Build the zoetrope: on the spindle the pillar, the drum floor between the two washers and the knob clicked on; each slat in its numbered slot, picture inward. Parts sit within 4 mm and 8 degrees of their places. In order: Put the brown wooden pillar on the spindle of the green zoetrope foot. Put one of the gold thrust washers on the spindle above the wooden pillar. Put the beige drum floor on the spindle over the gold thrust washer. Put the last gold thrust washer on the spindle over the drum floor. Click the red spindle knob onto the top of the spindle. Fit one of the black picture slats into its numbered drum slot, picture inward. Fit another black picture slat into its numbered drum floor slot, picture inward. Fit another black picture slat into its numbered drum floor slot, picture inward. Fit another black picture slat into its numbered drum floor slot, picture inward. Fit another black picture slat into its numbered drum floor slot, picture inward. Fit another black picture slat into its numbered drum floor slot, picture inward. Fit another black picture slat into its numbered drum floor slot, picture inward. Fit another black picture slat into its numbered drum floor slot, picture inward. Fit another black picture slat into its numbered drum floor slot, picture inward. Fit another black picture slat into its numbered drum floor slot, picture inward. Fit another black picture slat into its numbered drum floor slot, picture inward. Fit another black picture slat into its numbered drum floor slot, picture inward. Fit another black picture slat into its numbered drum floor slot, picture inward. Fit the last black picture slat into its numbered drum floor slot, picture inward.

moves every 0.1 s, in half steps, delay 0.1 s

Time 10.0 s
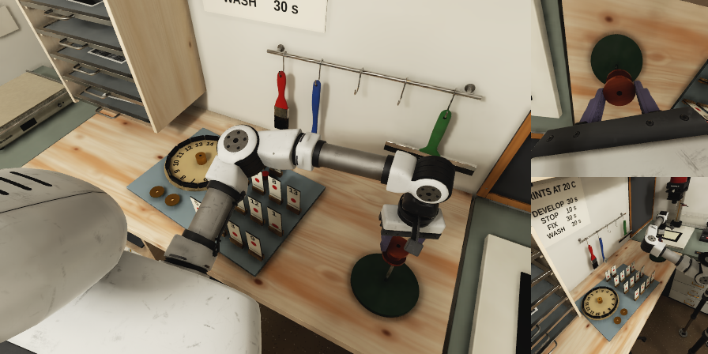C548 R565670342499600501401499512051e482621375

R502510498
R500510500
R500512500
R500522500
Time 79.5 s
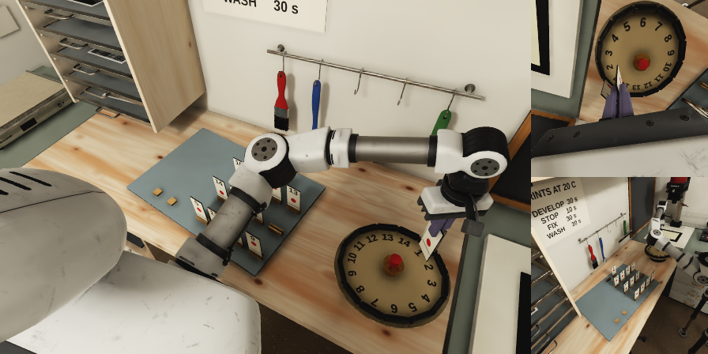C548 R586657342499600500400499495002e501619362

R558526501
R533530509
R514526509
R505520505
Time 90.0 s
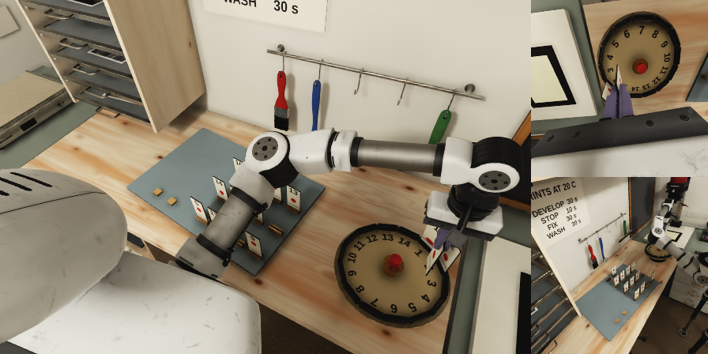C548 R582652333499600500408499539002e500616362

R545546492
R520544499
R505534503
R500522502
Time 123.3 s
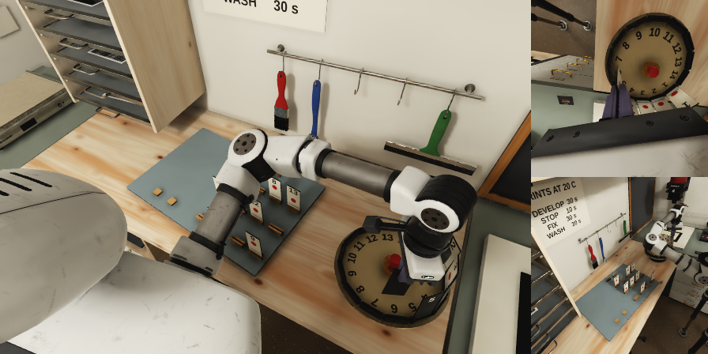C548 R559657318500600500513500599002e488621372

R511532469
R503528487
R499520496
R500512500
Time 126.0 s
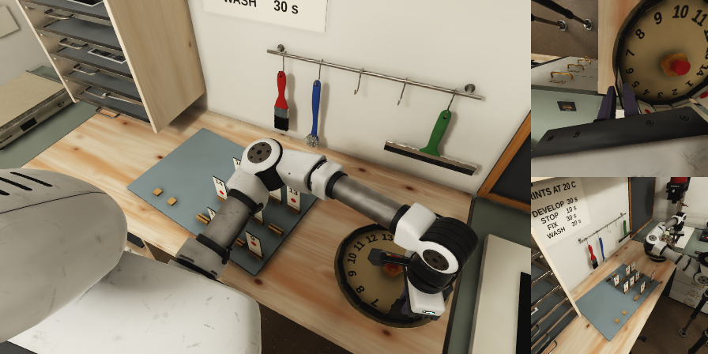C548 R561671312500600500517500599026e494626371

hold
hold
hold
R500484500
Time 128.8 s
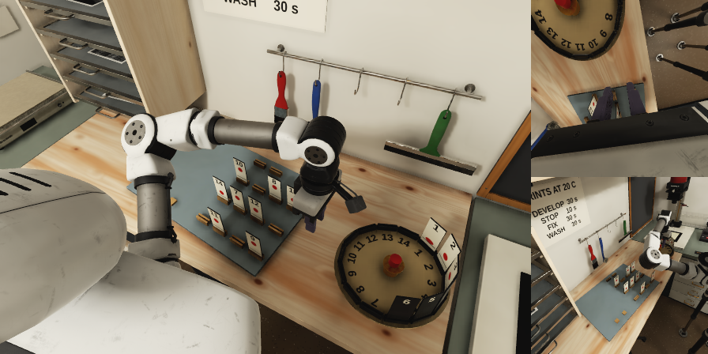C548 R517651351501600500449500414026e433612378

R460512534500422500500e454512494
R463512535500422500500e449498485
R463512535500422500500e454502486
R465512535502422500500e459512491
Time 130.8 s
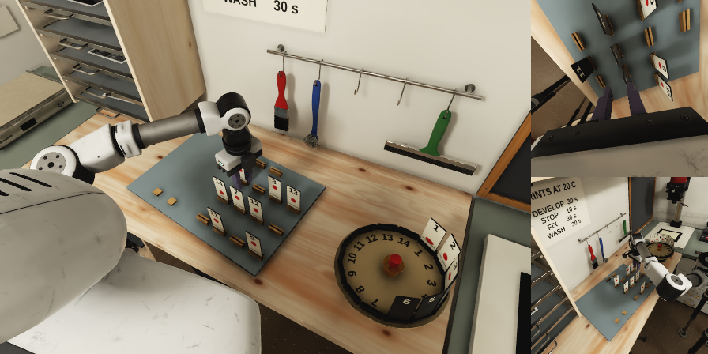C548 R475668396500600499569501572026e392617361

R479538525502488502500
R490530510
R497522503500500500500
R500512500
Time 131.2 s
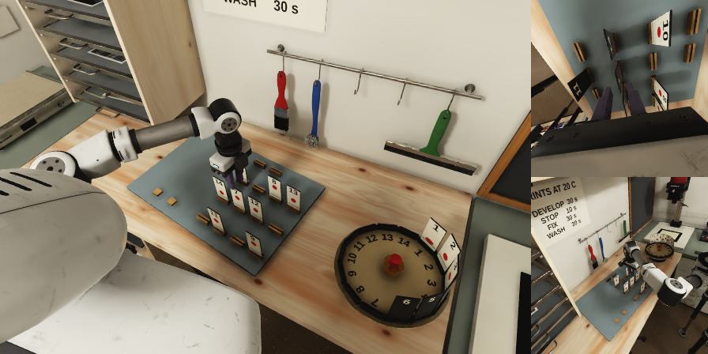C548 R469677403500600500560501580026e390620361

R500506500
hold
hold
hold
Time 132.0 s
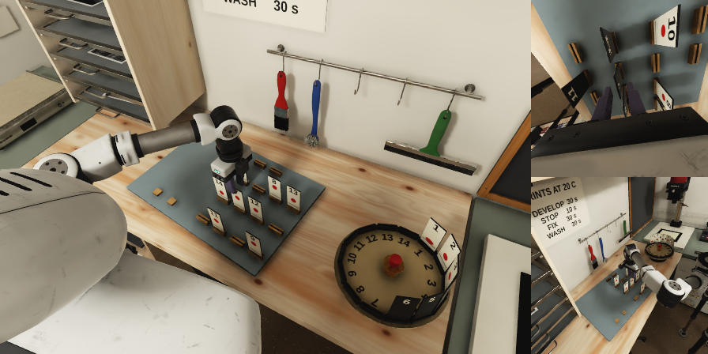C548 R469683403500600500560500580026e389623362

R500532500
R500516500
R500506500
hold
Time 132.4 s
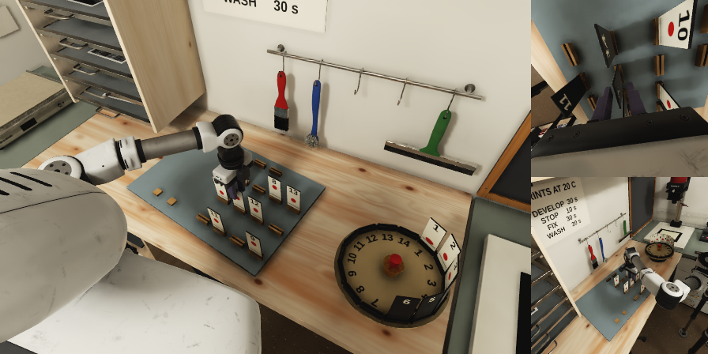C548 R469688403500600500560500580026e389625362

hold
R500500500500500500474
hold
hold
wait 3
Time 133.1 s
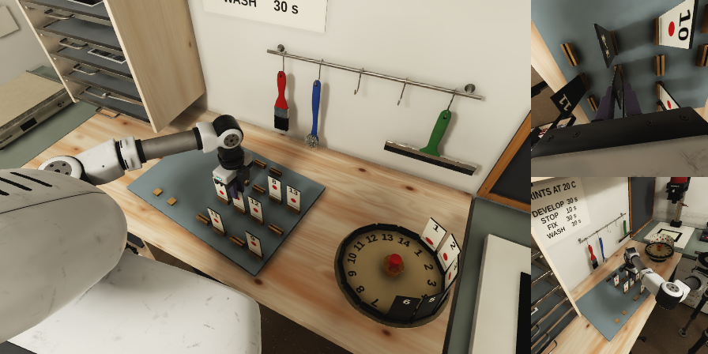C548 R469688403500600500560500580011e389625362

hold
hold
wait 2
R500484500
R500464500
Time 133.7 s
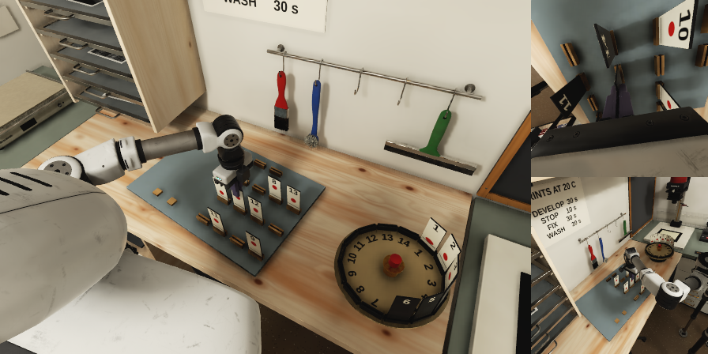C548 R469688403500600500560500580002e389625362

R500432500500504500500
R502404500500510500500
R507384494500524500500e513464493
R514376489500540500500
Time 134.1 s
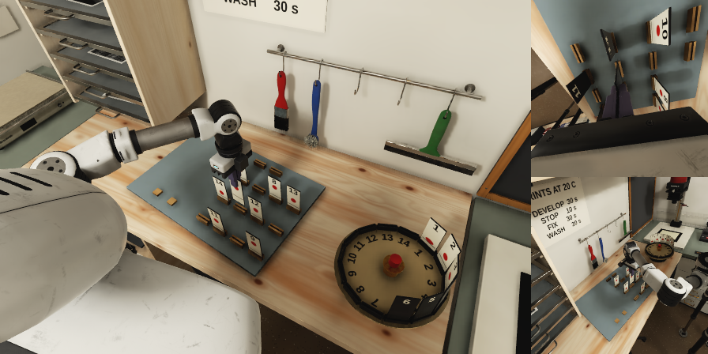C548 R470674403500600500563500578002e390618360

R524382480500558502500
R536394469500570502500
R551418456498576500500
R560444448498576500500
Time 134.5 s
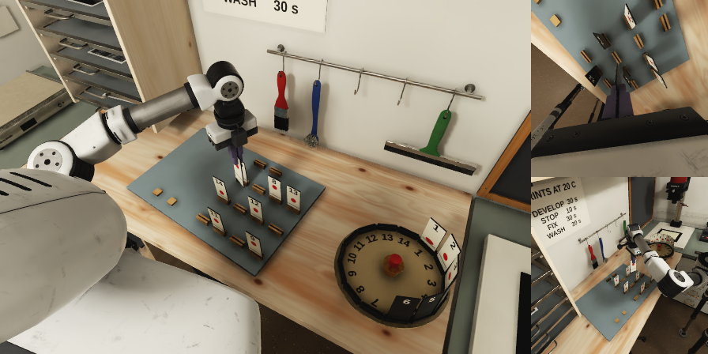C548 R474649399500600500588500547002e396611361

R567468442500578500500
R572488437500578500500
R573502434498576500500e555518543
R571512435498576500500
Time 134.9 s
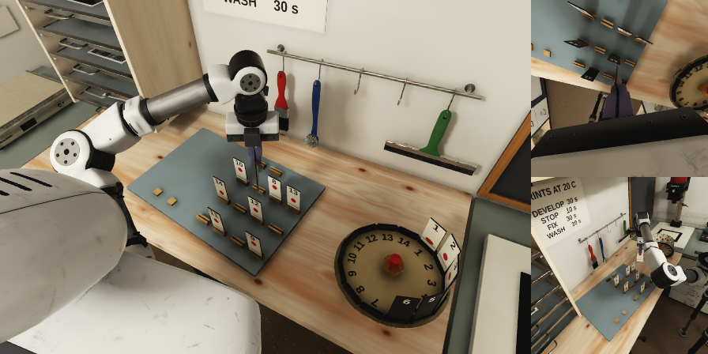C548 R488640386500600501600501490002e405611367

R571516435500576500500
R571516433500576498500
R569516431498576498500
R566518430498578500500
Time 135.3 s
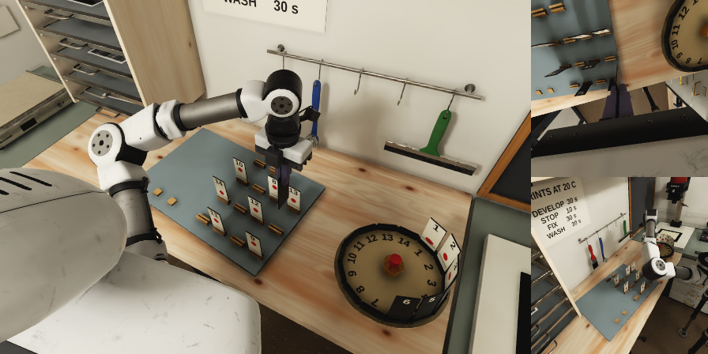C548 R504643372499600501578501437002e419614376

R566518430500578500500
R564516428500576498500
R561516427500576498500e575494506
R561516425500576500500e578490501
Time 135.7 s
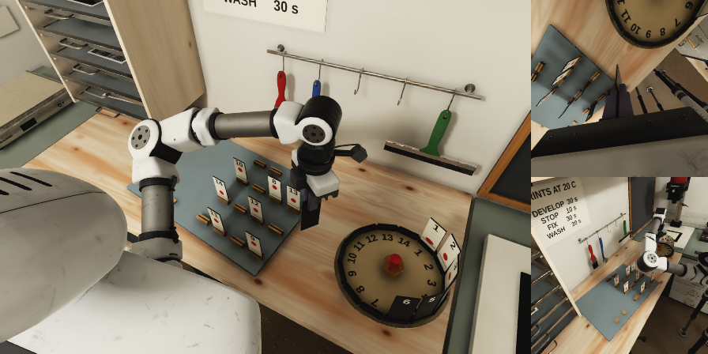C548 R520647354500600500523500403002e441617381

R562518420500576500500e593504502
R567520415498574500500
R570524410498568500500
R571528408500558498500
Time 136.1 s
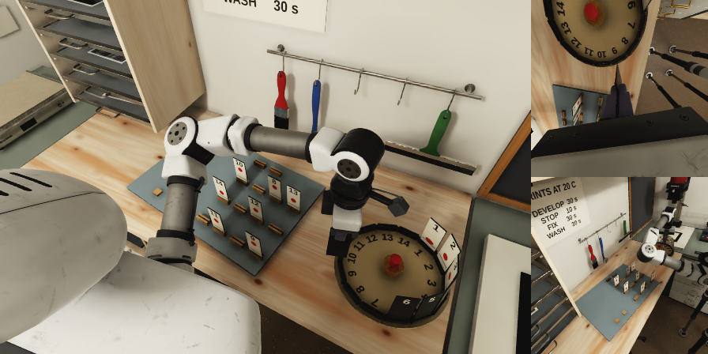C548 R532651339500600501473500404002e457618381

R563530416500540498500
R550532431500524498500
R535534453500512500500
R521534473
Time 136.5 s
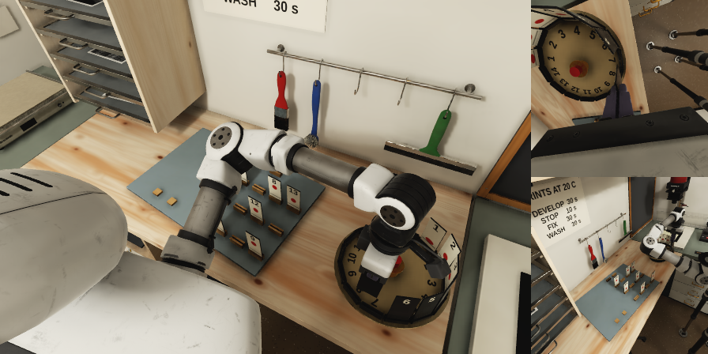C548 R546658319500600501443501418002e480620375

R510528488
R502520498
R500512502
hold
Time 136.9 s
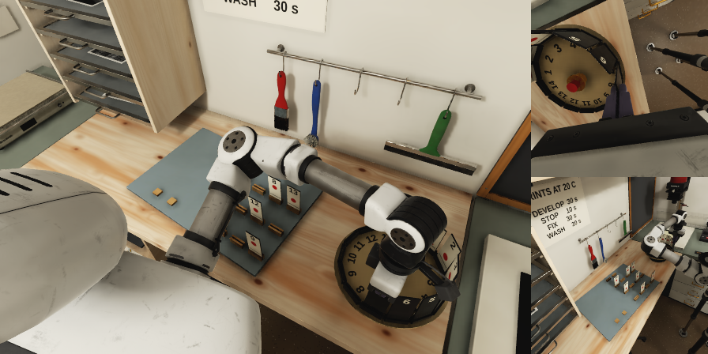C548 R548663317500600501442500418002e482621375

hold
R498500500
hold
hold
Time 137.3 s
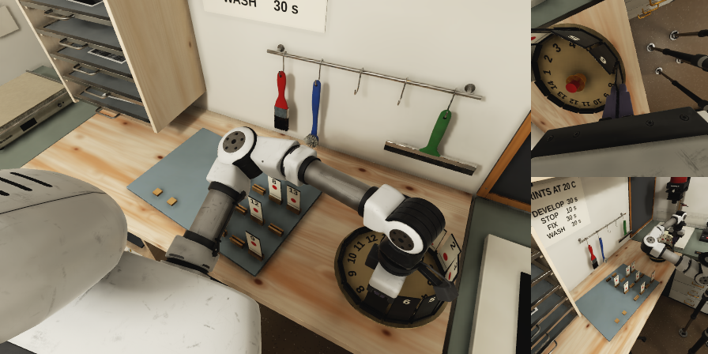C548 R548664317500600501442500418002e482622376

hold
R500502500
R500506500
R498510500
R498512500
R500512500
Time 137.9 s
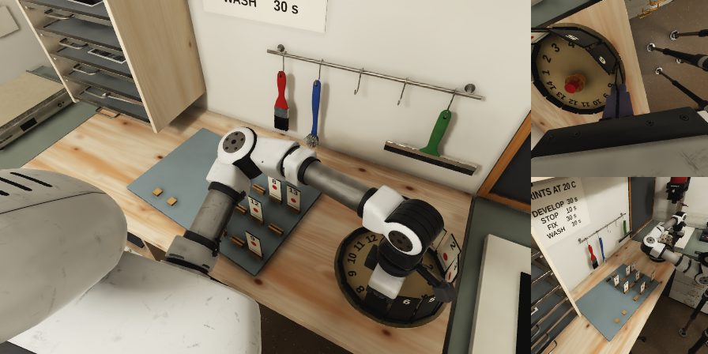C548 R548666317500600501442500418002e482623376

R500512500
R500512500
R500510500
R500510500
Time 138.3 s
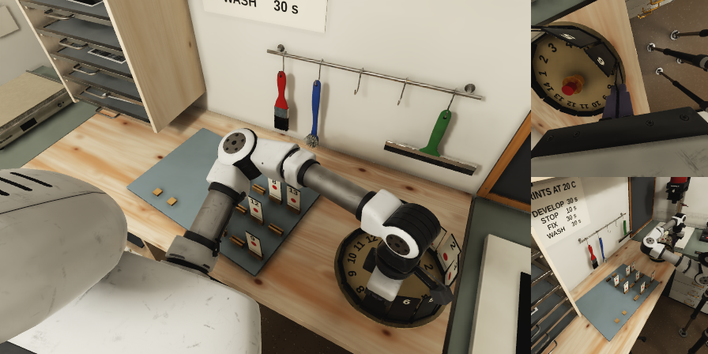C548 R548668317500600501442500418002e482623376

R500512500
R500510500
R500506500
R500504500
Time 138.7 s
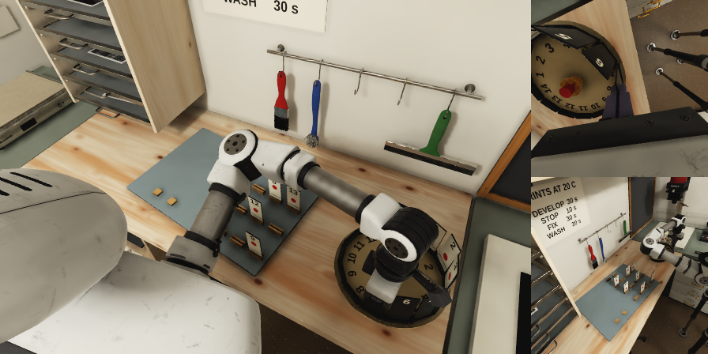C548 R548670317500600501442500418002e482624377

R500502500500500498524
hold
R500500500500500500500
hold
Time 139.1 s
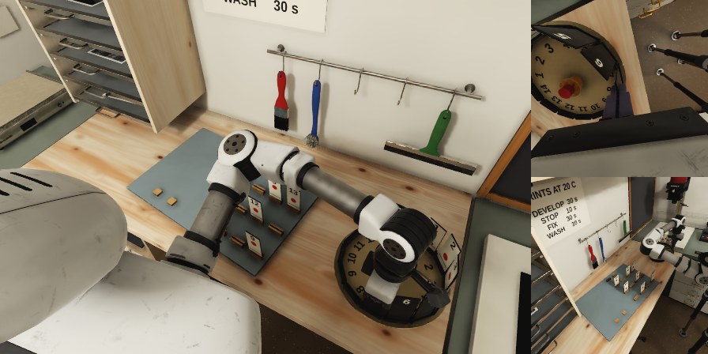C548 R548671317501600500442501418002e481625377

hold
hold
hold
hold
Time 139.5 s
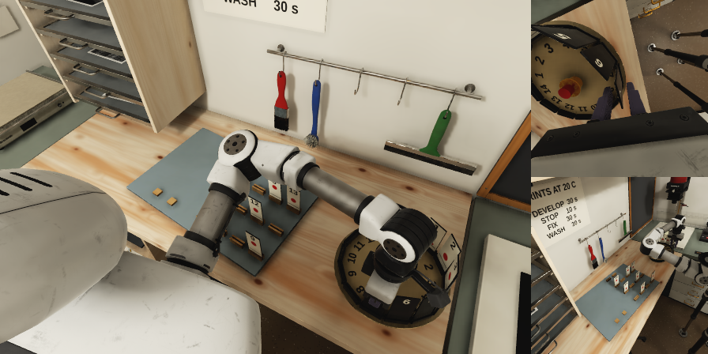C548 R548671317500600501442501418026e481625377

hold
R500484500
R500466500498500500500
R498446502
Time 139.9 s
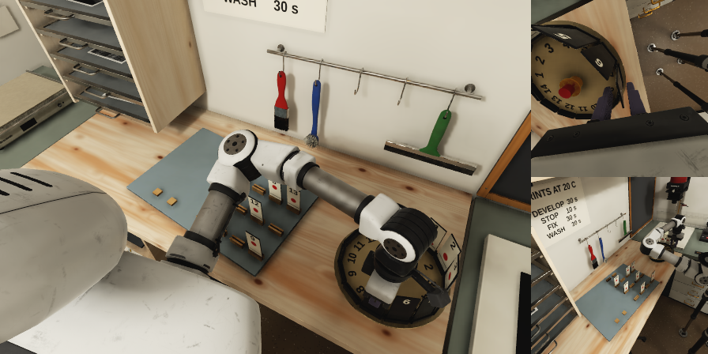C548 R548670317500600501442501418026e481624377

R492436512
R478444538
R462464566e440506524
R447486592e413514532
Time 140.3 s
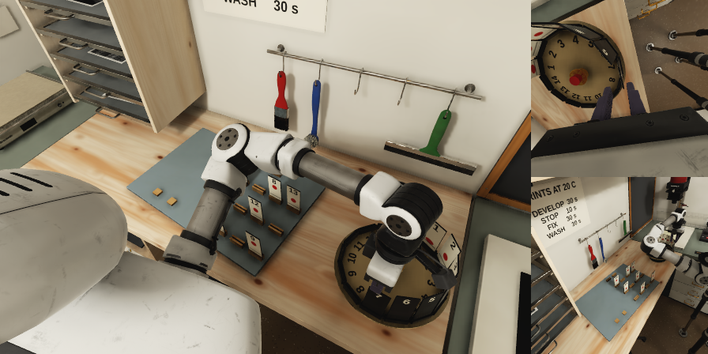C548 R546658321500600500442500418026e477620377

R438504608500502500500e387502528
R433516613e382510523
R435520613500502502500e386510513
R437524613e392506504
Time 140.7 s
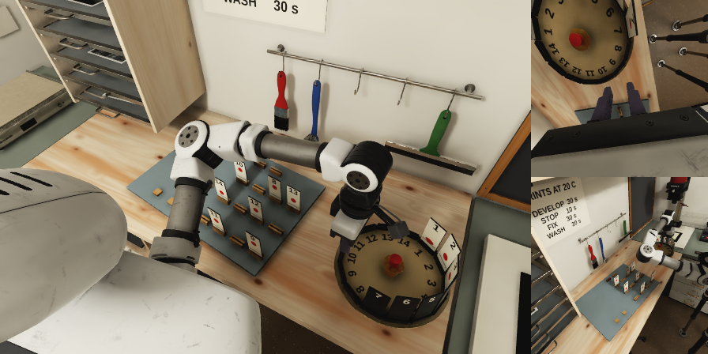C548 R533657343501600499442500419026e455622383

R438526615500502500500e399510498
R440526614e405502489
R440526614502502500500e421506487
R442524614502502502500
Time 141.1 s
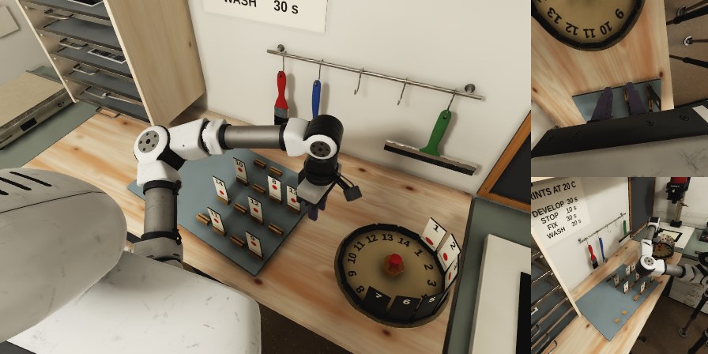C548 R520663368501600499441499420026e432624383

R442524616e445522492
R442526616e451498484
R445524609e458496485
R452522595
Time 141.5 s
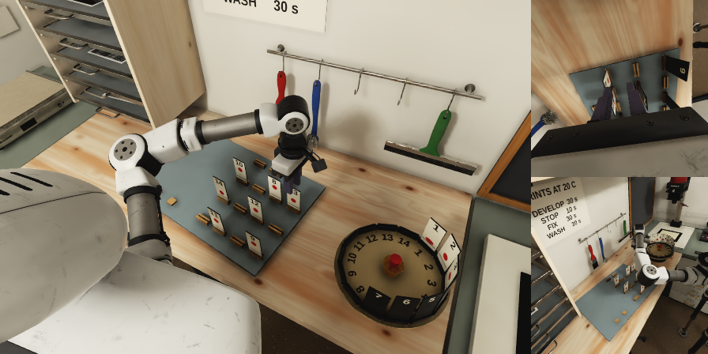C548 R505669396500600499440499420026e417627379

R462522578
R474524555
R483526533
R493524514
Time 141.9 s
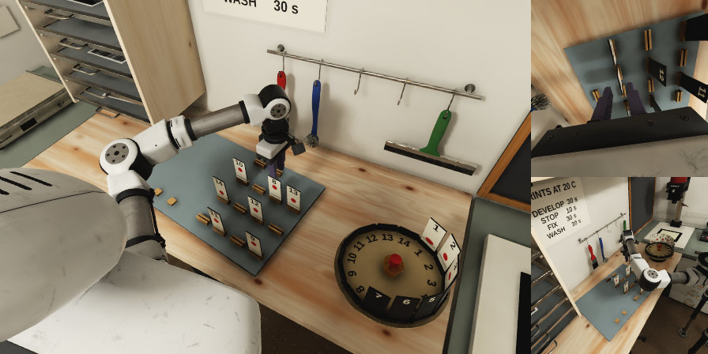C548 R498674411500600499440499420026e414630379

R499520504
R502512500
hold
hold
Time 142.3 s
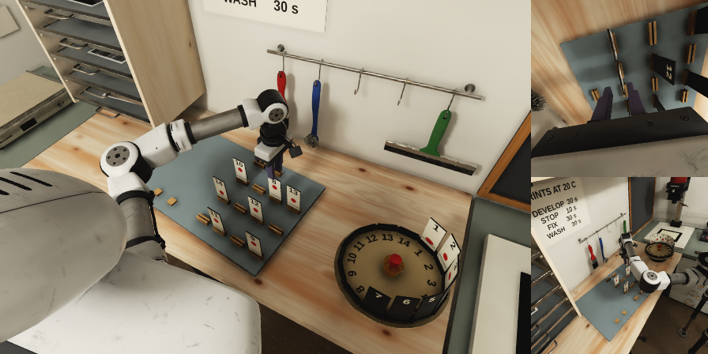C548 R497678412500600500440500420026e414632380

R500500500
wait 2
R498514500
R498528498
R498540498
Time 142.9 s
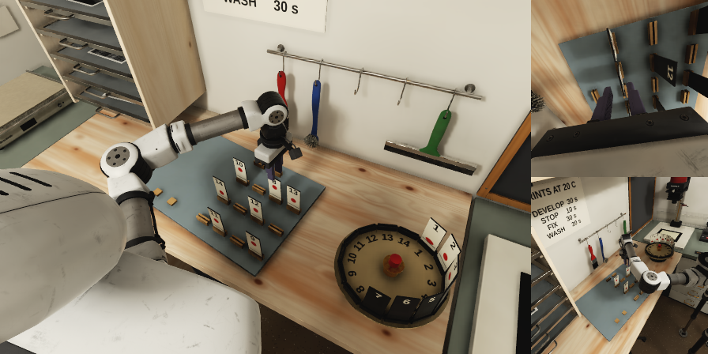C548 R497680412500600500440500420026e414632380

R500544500
R500532500
R500518500
hold
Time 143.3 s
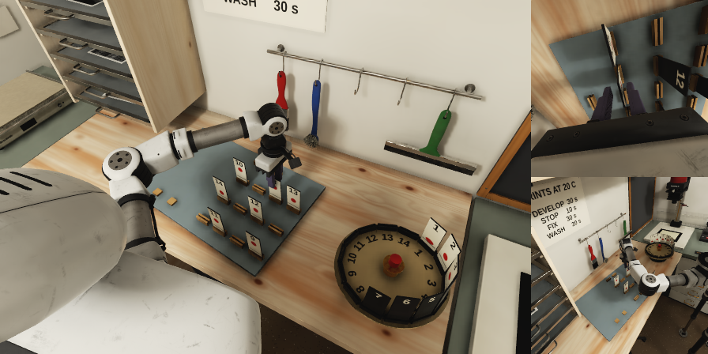C548 R497688412500600500440500420026e413637380

hold
R500500500500502500474
hold
hold
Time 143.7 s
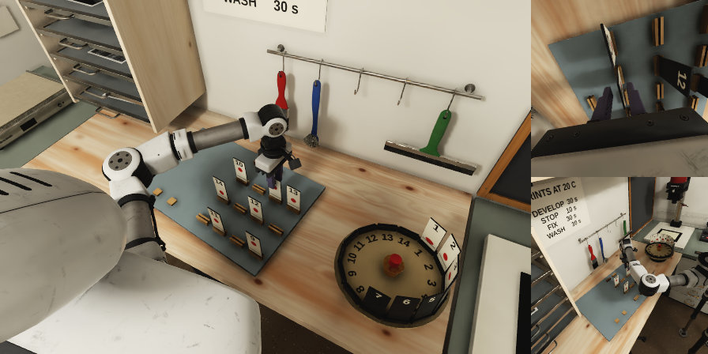C548 R497688412500600500439500421026e413637380

hold
hold
hold
hold
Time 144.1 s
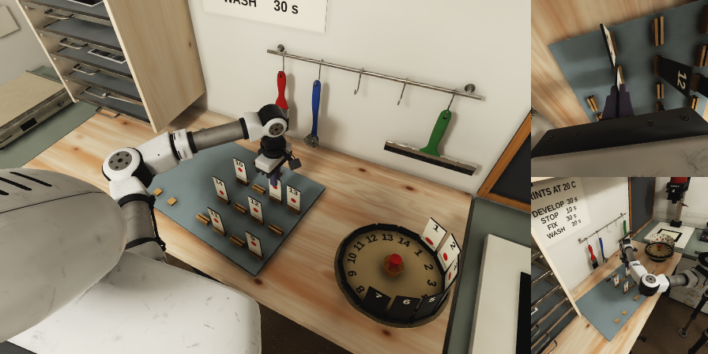C548 R497688412500600500439500421002e413637380

hold
R500484500
R500466498500498500500
R500444490500494500500
R501432477500488500500
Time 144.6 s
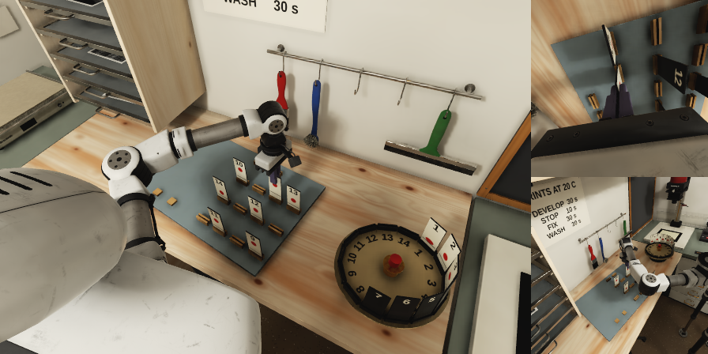C548 R497684412500600500440500420002e413635380

R506436445500472500500
R510450416500452500500
R512468407500436500500
R517480412498426500500
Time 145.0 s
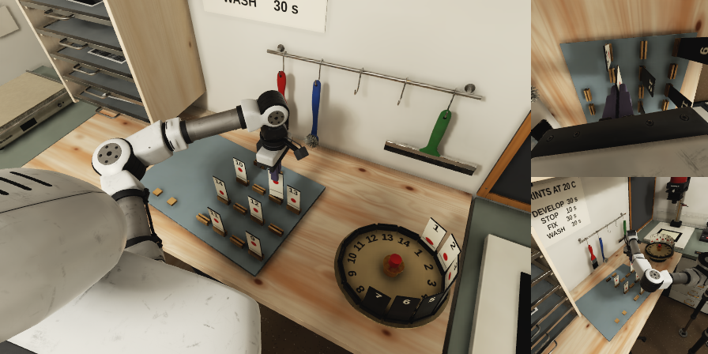C548 R498670398500600501464501407002e411624376

R521486419498422498500
R524486425498422498500e511472493
R526486426500422500500e519484502
R531486429500422500500e528492508
